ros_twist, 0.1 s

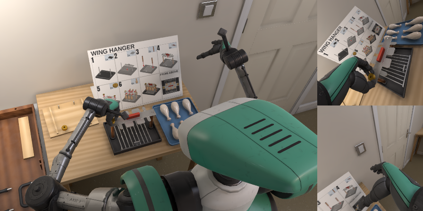R 595 -272 340, 66 40 -64, 51 -86 0, 96, tips 15 -12 123, 21 106 124, 4 106 125, -13 107 122, -28 104 102. L 519 156 132, 0 2 -100, -78 62 1, 17, tips 16 -31 124, 23 -62 125, 6 -63 125, -9 -40 59, -21 -39 53. Base. Camera -262 342 1166, 59 -29 -76, -36 -93 8

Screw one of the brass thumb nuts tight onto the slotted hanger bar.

right_twist: {linear: {x: 0.000, y: 0.000, z: 0.000}, angular: {x: 0.00, y: 0.00, z: 0.00}}
right_gripper: {position: 0.096}
right_thumb: {thumb_x: 0.000, thumb_y: 0.000, thumb_z: 0.000}
right_index: {index_x: 0.000, index_y: 0.000, index_z: 0.000}
right_middle: {middle_x: 0.000, middle_y: 0.000, middle_z: 0.000}
right_ring: {ring_x: 0.000, ring_y: 0.000, ring_z: 0.000}
right_little: {little_x: 0.000, little_y: 0.000, little_z: 0.000}
left_twist: {linear: {x: 0.002, y: -0.004, z: -0.004}, angular: {x: 0.00, y: 0.00, z: -1.92}}
left_gripper: {position: 0.002}
left_thumb: {thumb_x: 0.000, thumb_y: 0.000, thumb_z: 0.000}
left_index: {index_x: 0.000, index_y: 0.000, index_z: 0.000}
left_middle: {middle_x: 0.000, middle_y: 0.000, middle_z: 0.000}
left_ring: {ring_x: 0.000, ring_y: 0.000, ring_z: 0.000}
left_little: {little_x: 0.000, little_y: 0.000, little_z: 0.000}
cmd_vel: {linear: {x: 0.000, y: 0.000}, angular: {z: 0.00}}
